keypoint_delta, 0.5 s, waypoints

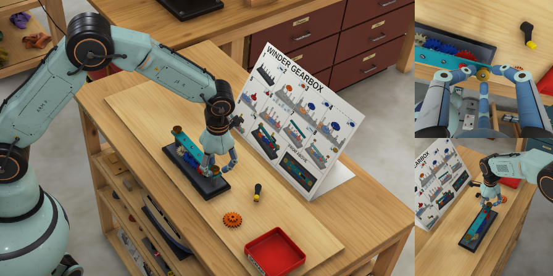R 44 1113 1043, -1 100 1, 35 1 -94, 34, tips 0 -25 147, 22 13 147, -22 13 147. Base. Camera 1222, 1 69 72, 100 -2 0

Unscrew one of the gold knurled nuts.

R500500499524500477475500524t500513496i486492494m514491494 B500500500
